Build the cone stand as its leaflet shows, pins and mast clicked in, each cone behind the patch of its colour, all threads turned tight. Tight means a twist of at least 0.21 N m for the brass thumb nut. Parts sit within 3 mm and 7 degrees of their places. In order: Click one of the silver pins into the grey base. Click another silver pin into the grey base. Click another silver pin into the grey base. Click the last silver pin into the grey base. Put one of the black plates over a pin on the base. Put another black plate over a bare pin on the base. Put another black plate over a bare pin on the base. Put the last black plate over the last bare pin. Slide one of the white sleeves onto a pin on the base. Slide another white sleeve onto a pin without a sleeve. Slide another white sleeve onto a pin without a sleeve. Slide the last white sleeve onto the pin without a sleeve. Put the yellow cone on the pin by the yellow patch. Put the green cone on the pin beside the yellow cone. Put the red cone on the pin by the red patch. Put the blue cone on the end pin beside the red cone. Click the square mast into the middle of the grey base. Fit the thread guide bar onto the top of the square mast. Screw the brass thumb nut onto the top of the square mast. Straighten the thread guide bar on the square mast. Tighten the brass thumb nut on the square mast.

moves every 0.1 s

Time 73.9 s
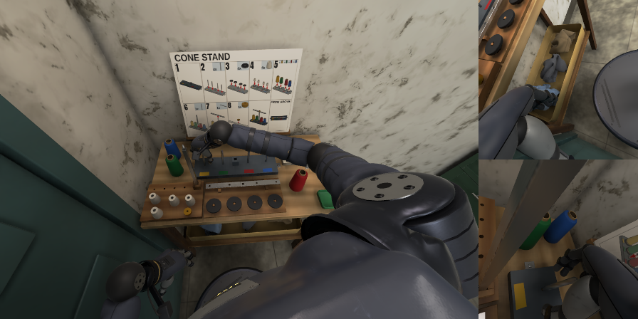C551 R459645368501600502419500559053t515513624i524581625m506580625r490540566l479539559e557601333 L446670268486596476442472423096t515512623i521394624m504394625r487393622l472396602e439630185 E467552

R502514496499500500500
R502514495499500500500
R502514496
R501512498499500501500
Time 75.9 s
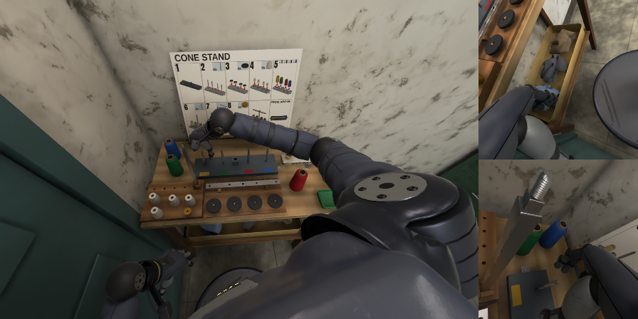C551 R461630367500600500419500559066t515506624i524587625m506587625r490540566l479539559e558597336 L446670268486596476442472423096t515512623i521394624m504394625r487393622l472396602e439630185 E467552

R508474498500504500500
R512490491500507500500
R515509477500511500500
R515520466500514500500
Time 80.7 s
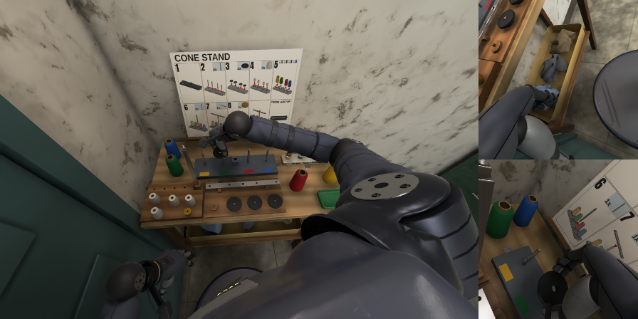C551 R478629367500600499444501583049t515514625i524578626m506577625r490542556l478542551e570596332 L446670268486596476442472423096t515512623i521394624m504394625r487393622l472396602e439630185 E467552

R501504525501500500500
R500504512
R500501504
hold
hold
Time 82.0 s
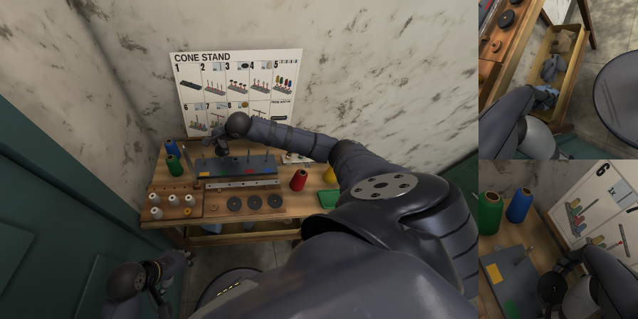C551 R478635372500600500444500583049t515514625i524578626m506577625r490542556l478542551e570596331 L446670268486596476442472423096t515512623i521394624m504394625r487393622l472396602e439630185 E467552

hold
hold
R500506500
R500514500
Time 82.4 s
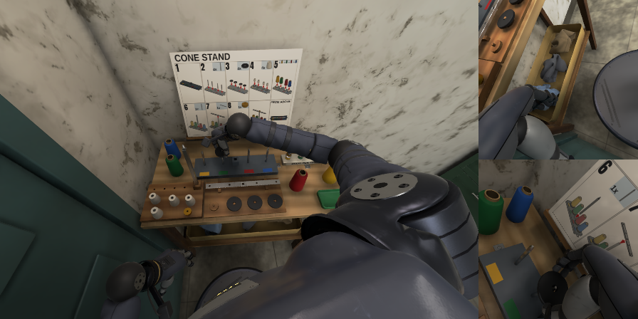C551 R478636372500600500444500583049t515514625i524578626m506577625r490542556l478542551e570597331 L446670268486596476442472423096t515512623i521394624m504394625r487393622l472396602e439630185 E467552

R499524500
R499531499
R499534499
R500532500
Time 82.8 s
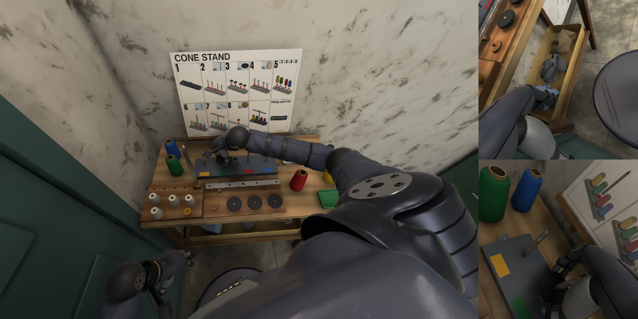C551 R478649372500600500444500583049t515514625i524578626m506577625r490542556l478542551e569601328 L446670268486596476442472423096t515512623i521394624m504394625r487393622l472396602e439630185 E467552

R500524500
R500516499
R500508500
hold
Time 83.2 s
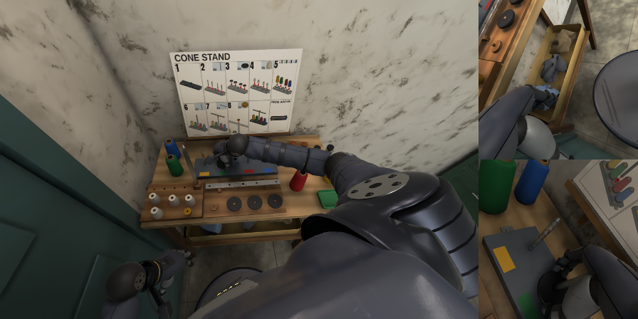C551 R478656372500600500444500583049t515514625i524578626m506577625r490542556l478542551e568603326 L446670268486596476442472423096t515512623i521394624m504394625r487393622l472396602e439630185 E467552

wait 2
R500500500t501508499i499496499m500496499
Rt500499500i500499500m500499500
Rt500499500i500502500m500502500
R500497500t500498500i500503500m500503500
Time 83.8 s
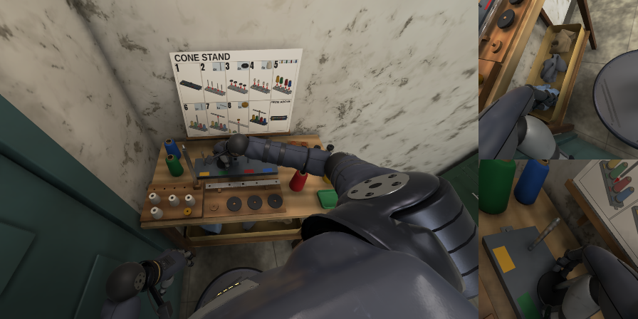C551 R478656372500600500444500583052t515512625i524579626m506578625r490542556l478542551e568603326 L446670268486596476442472423096t515512623i521394624m504394625r487393622l472396602e439630185 E467552

R500486500t500497500i500504500m500504500
R500472499t500493500i500507500m500508500r500499502l500499501
R499459495t500495500r501497503l501497503e503486511
R497451490r500499506l501498505e502484512
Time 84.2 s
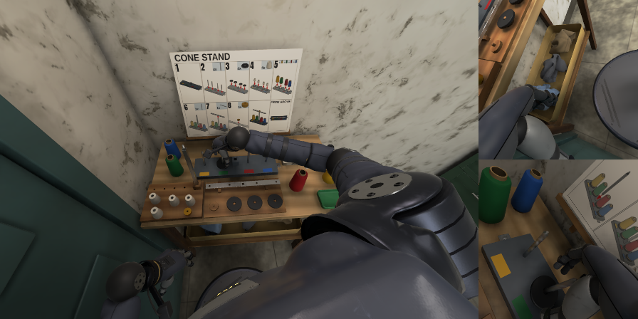C551 R478645371500600500444500583065t515507625i524586626m506586625r490541558l478540552e569600329 L446670268486596476442472423096t515512623i521394624m504394625r487393622l472396602e439630185 E467552

R496450480r500500504
R495455470r500500503l500500502
R497467460r500500502l500500503
R499479452499498500500r500500502
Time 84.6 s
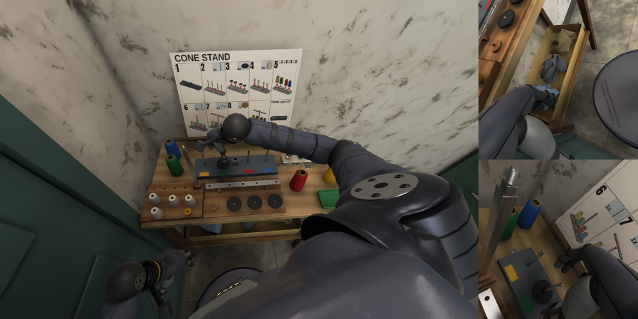C551 R476626359500600501444500583066t515506625i524587626m506587625r490540563l478539556e569597332 L446670268486596476442472423096t515512623i521394624m504394625r487393622l472396602e439630185 E467552

R503496448499493500500r500500502l500500503
R508510449500489500500r500500502
R514524453500489500500r500500502l501500501
R518533460499491500500e529501482
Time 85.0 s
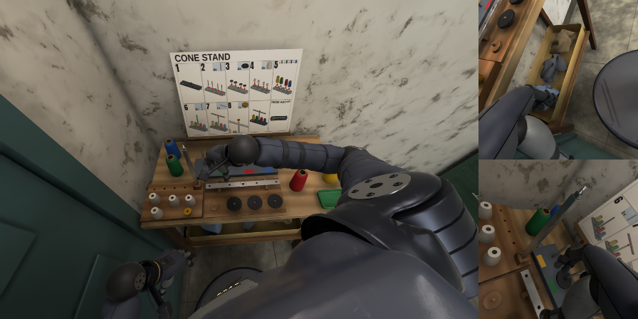C551 R479629338500600501434499575066t515506625i524587626m506587625r490540565l478539559e575599327 L446670268486596476442472423096t515512623i521394624m504394625r487393622l472396602e439630185 E467552

R521539468499495500500e530499481
R523542476
R520538484
R515530490
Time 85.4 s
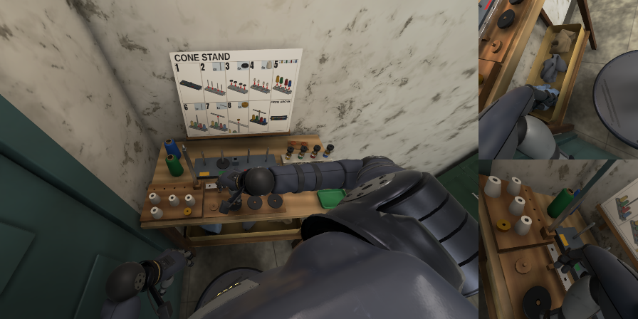C551 R487644327500600500431500572066t515506625i524587626m506587625r490540566l479539559e586599318 L446670268486596476442472423096t515512623i521394624m504394625r487393622l472396602e439630185 E467552

R509517496
R503506499
hold
hold
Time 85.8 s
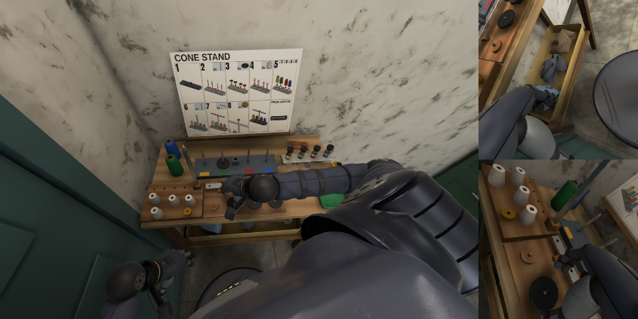C551 R490650326500600500431500572066t515506625i524587626m506587625r490540566l479539559e589598316 L446670268486596476442472423096t515512623i521394624m504394625r487393622l472396602e439630185 E467552

R500504499t500503500i500497500m500497500
R501508498t500504500i500498500m500498500
R501512499t500502500i500498500m500498500
R500514500t500504500i500498500m500498500
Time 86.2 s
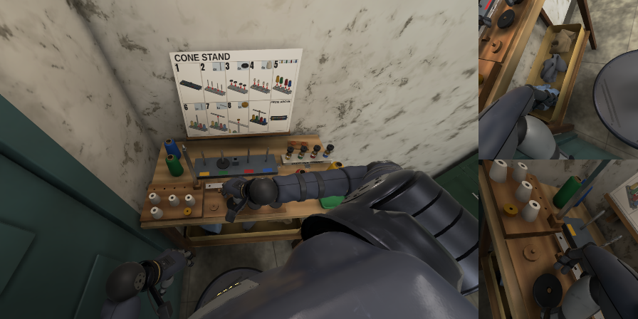C551 R491654325500600500431500572061t515509625i524585626m506585625r490540566l479539559e589599315 L446670268486596476442472423096t515512623i521394624m504394625r487393622l472396602e439630185 E467552

R500513500t501509500i499495500m500495500r500500498l500500498
R500510500t500500499i500499500m500499500r500500501l500500501
R500505500t500497500i500501500m500501500r500500501l500500501
Rt500496500l500500501
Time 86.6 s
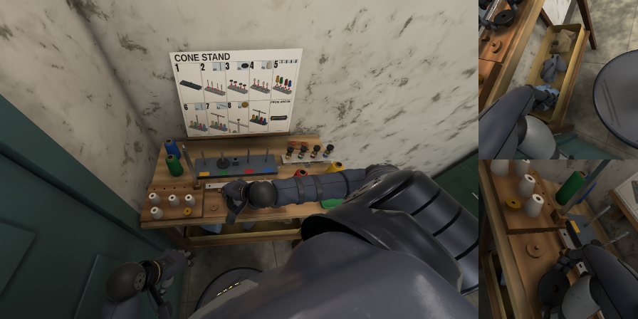C551 R491658325500600500431500572059t515510624i524583626m506583625r490540566l479539560e589601314 L446670268486596476442472423096t515512623i521394624m504394625r487393622l472396602e439630185 E467552

R500500500
Rm500501500
Rt500505500i500496500m500496500
Ri500495500m500495500
Rt500505500i500495500m500495500
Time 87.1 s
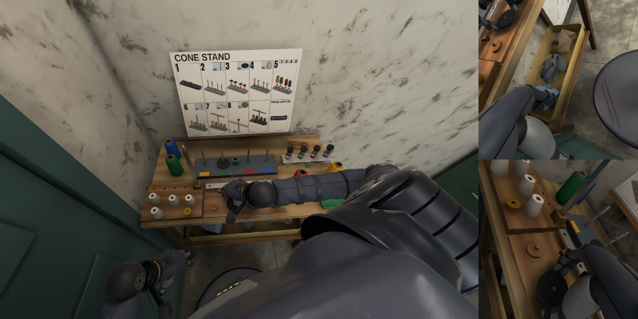C551 R491658325500600500431500572056t515511624i524582626m506582625r490540566l479539560e589601314 L446670268486596476442472423096t515512623i521394624m504394625r487393622l472396602e439630185 E467552

Rt500499500i500495500m500495500
Rt500499500i500499500m500495500
Rt500502500i500499500m500499500
Rt501510499i500497499m500499499r500500498l500500499
Rt501516498i499494499m500497498r500500497l501500497
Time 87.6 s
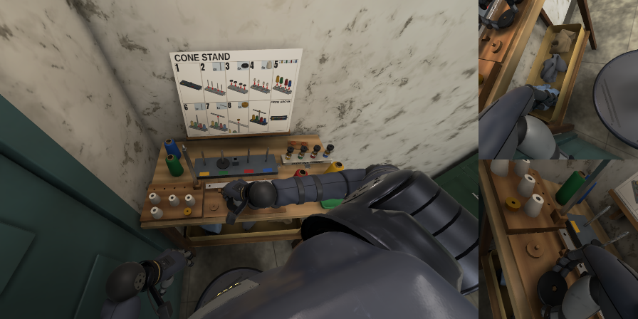C551 R491658325500600500431500572050t515513624i524578625m506578625r490540565l478539559e589600314 L446670268486596476442472423096t515512623i521394624m504394625r487393622l472396602e439630185 E467552

R500498500t501516498i499493499m500494498r500500497
R500491500500499500500t500515498i499492499m500492498r500500497l501501497
R499481502500498500500m500492499r500500497
R495471511500493500500r500500497l500500498
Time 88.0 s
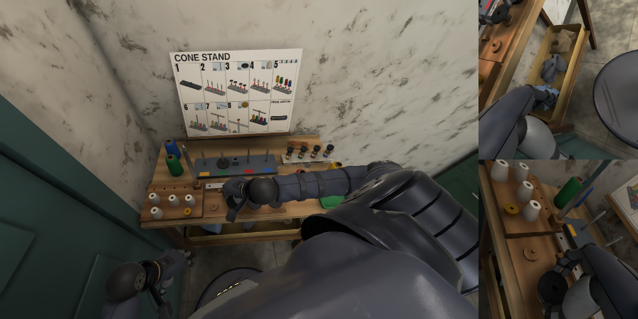C551 R490652326500600500429500570049t515514624i524578625m506577625r490540561l479540556e589599315 L446670268486596476442472423096t515512623i521394624m504394625r487393622l472396602e439630185 E467552

R489465520500488500500i499492499r500500497l500500498
R484467527500484500500
R482472531500482500500r500501497l500501498
R480477532500481500500
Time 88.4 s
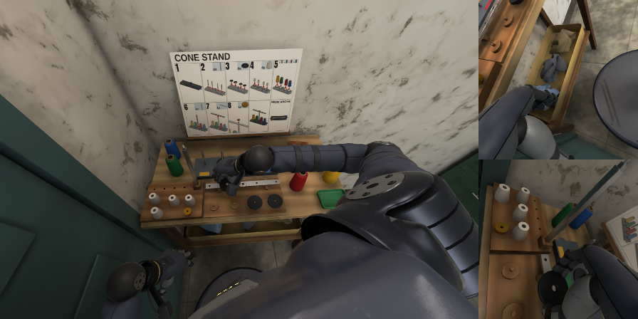C551 R485640336500600500416500554049t515514624i524577625m506577625r490540559l479540553e586591325 L446670268486596476442472423096t515512623i521394624m504394625r487393622l472396602e439630185 E467552

R479481531500481500500
R478483530499481500500t501515498r499501499l500501498
R477485531500482500500
R474486532500482500500
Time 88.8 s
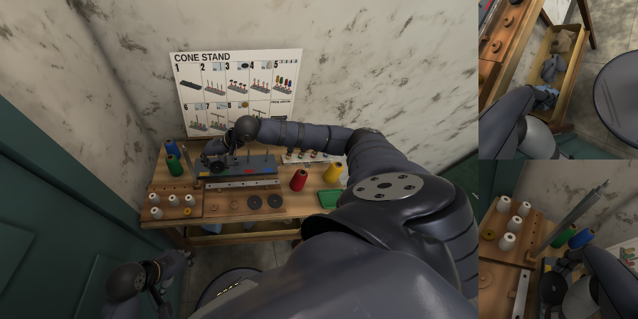C551 R474632352501600500403501526049t515514624i524578625m506577625r490542557l478542551e578587333 L446670268486596476442472423096t515512623i521394624m504394625r487393622l472396602e439630185 E467552

R472488534500481500500r500501499
R469491536500481500500
R468495536500483500500
R474501529500486500500
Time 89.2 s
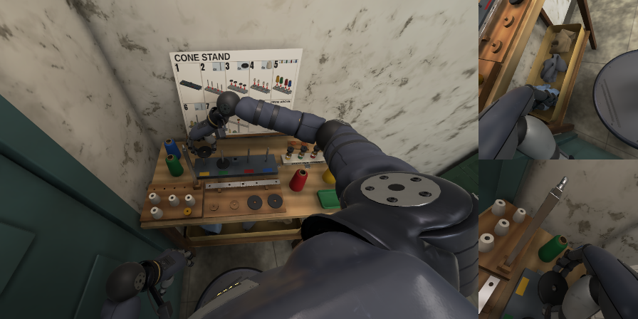C551 R461629367501600499400501500049t515514624i524578625m506577625r490542556l478542551e560587341 L446670268486596476442472423096t515512623i521394624m504394625r487393622l472396602e439630185 E467552

R483507519501490501500
R492506509501495501500
R498502503
hold
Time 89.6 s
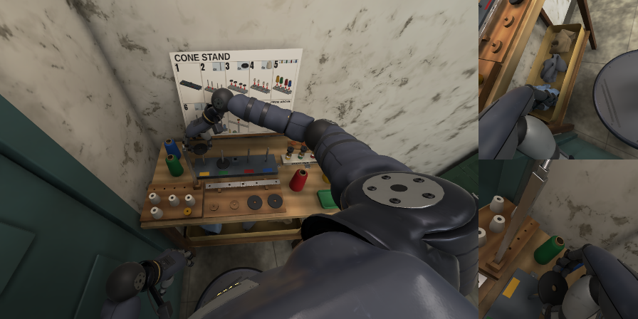C551 R458631370500600500400500493049t515514624i524578625m506577625r490542556l478542551e553588342 L446670268486596476442472423096t515512623i521394624m504394625r487393622l472396602e439630185 E467552

hold
R501502500
R502504500
R502506500
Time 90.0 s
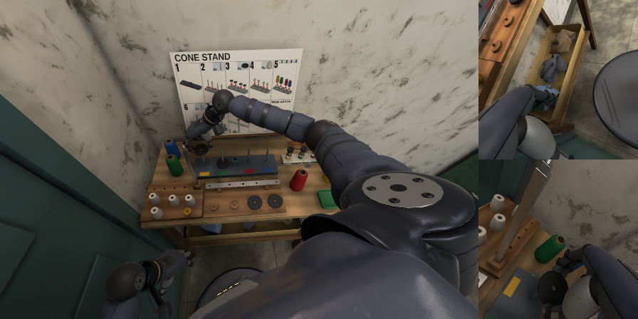C551 R458632370500600500400500493049t515514624i524578625m506577625r490542556l478542551e553588342 L446670268486596476442472423096t515512623i521394624m504394625r487393622l472396602e439630185 E467552

R502508500
R501507500e501499500
R500505499
R500502500
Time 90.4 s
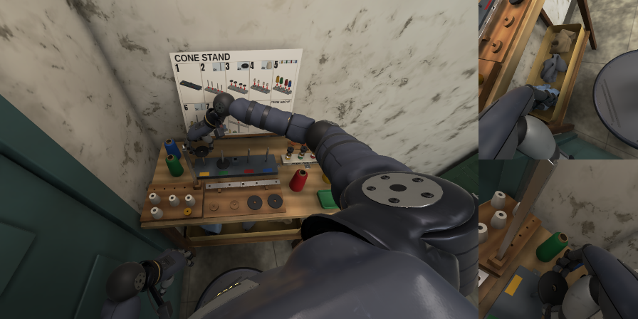C551 R458634370500600500400500493049t515514624i524578625m506577625r490542556l478542551e554588341 L446670268486596476442472423096t515512623i521394624m504394625r487393622l472396602e439630185 E467552

hold
hold
R500507500
R500515500
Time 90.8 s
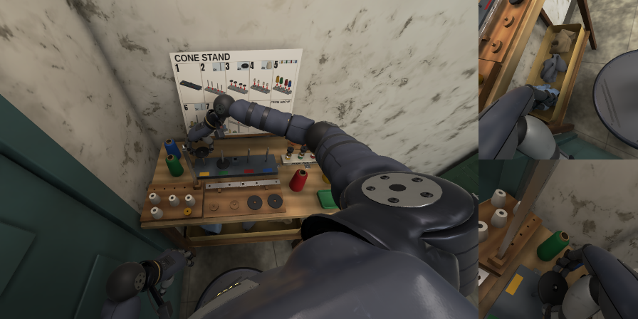C551 R458637370500600500400500493049t515514624i524578625m506577625r490542556l478542551e554589341 L446670268486596476442472423096t515512623i521394624m504394625r487393622l472396602e439630185 E467552

R500524499
R499530500
R499533500
R499531500
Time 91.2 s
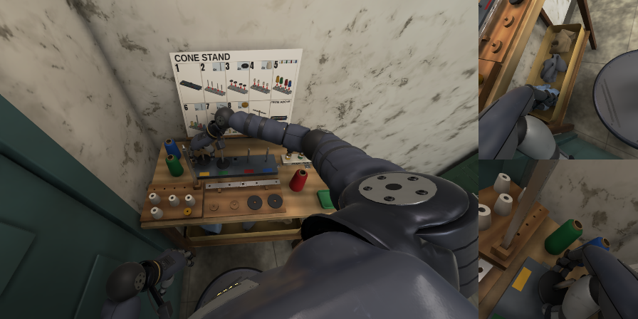C551 R458648370500600500400500493049t515514624i524578625m506577625r490542556l478542551e552593339 L446670268486596476442472423096t515512623i521394624m504394625r487393622l472396602e439630185 E467552

R500525499
R500516499
R500508500
hold
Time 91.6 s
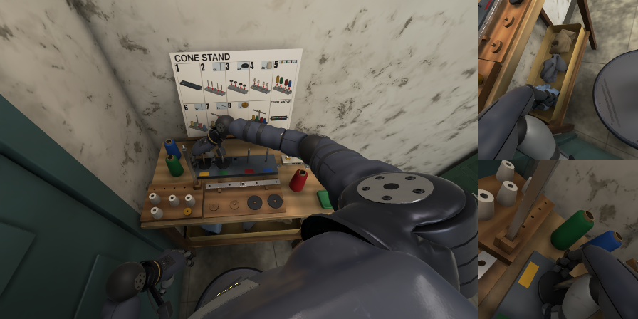C551 R458656370500600500400500493049t515514624i524578625m506577625r490542556l478542551e551596337 L446670268486596476442472423096t515512623i521394624m504394625r487393622l472396602e439630185 E467552

Rt502515498r500501500
hold
Rt502511499i499494500m500494499
R500500500t500504500i500498500m500498500r500499500
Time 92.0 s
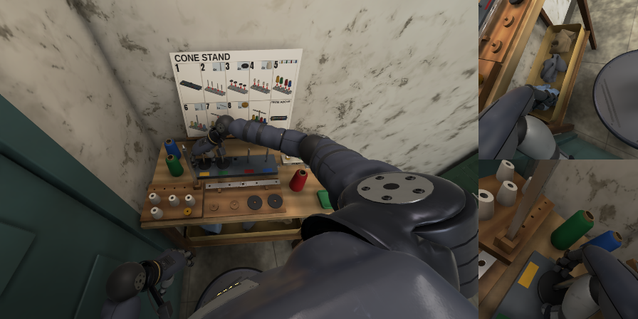C551 R458656370500600500400500493049t516513624i524578626m506577625r490543556l478542551e550596337 L446670268486596476442472423096t515512623i521394624m504394625r487393622l472396602e439630185 E467552

Rt499499500i500501500m500501500
Rt499498500i500502500m500502500
R500497500t499497500i500503500m500504500
R500486500t500496500i500504500m500504500
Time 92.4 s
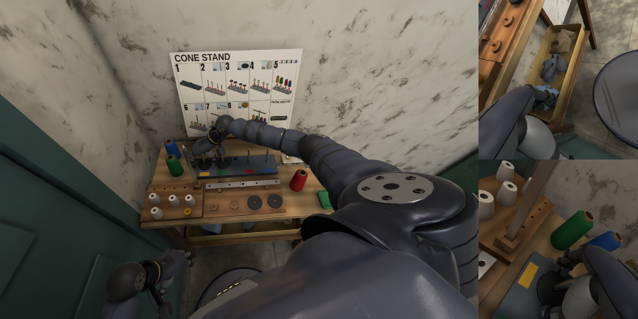C551 R458655370500600500400500493055t515510624i524581626m506581625r490542556l478542551e551596337 L446670268486596476442472423096t515512623i521394624m504394625r487393622l472396602e439630185 E467552

R500473500t500495500i500507500m500508500r500499504l500499504
R501459497500502500500m500506500l500499503
R502451494500505500500r500499507l501498506
R505455488500509500500l500500503e518482507
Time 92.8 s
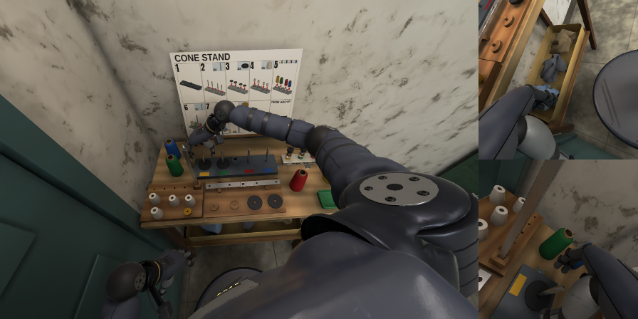C551 R458637369500600501400500498066t515506624i524587626m506587625r490541562l479540556e554591340 L446670268486596476442472423096t515512623i521394624m504394625r487393622l472396602e439630185 E467552

R510466481500513499500r500499505l500500503
R515482476499516500500r500500502l500500502
R518495474499518500500r500500502
R521506474500519500500
